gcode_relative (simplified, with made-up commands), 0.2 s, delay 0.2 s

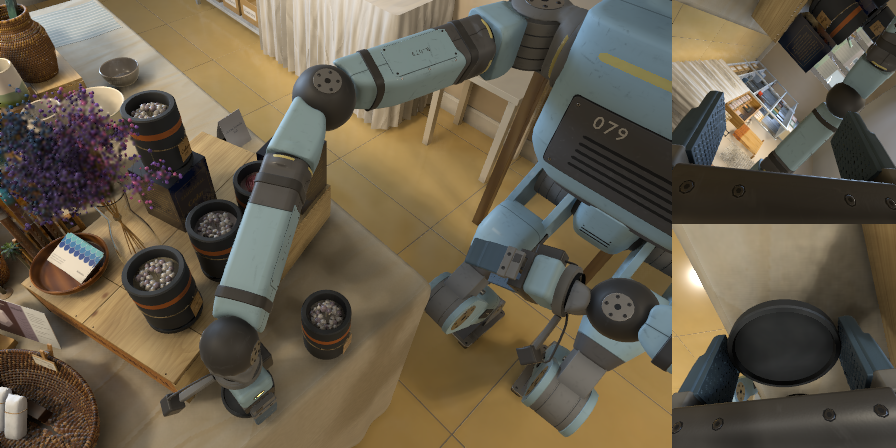R 780 -214 793, 0 0 -100, 0 -100 0, 86. L 423 -62 980, 10 -92 -37, 56 -25 79, 94. Camera 841 47 1515, -43 -46 -78, -75 67 2

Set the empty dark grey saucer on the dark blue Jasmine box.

T1 G91 G1 X0.2 Y-0.2 Z5.1 A0.0 B0.0 C0.0 S69.9
